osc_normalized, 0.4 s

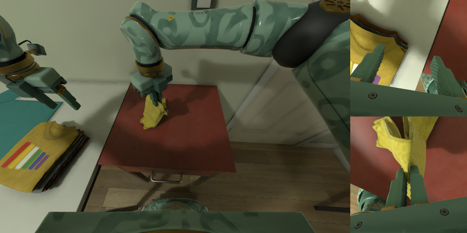R 480 64 921, 0 0 -100, 69 -73 0, 7. L 444 356 942, -1 0 -100, -6 -100 0, 69. Base. Head 0 55. Camera 199 0 1227, 57 0 -82, 0 -100 0

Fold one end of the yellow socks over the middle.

[-0.111, -0.281, 0.335, -0.009, 0.009, -0.413, 0.90, 0.000, 0.000, 0.000, 0.000, 0.000, 0.000, -0.26, 0.000, 0.000, 0.000, 0.000, 0.000]
